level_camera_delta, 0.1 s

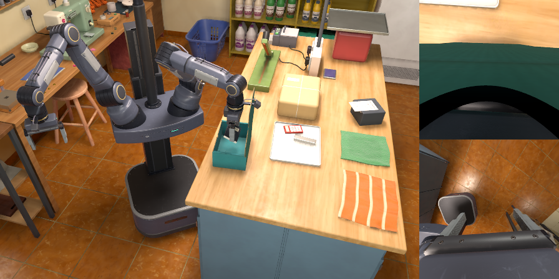R -654 933 1079, 0 100 0, -95 0 -33, 110. L 89 962 1173, 1 100 0, -26 0 -97, 96. Base. Camera 1938, -1 65 76, 100 2 0

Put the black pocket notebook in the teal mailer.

R500500500500500500500 L500504483501494501498 B500500500
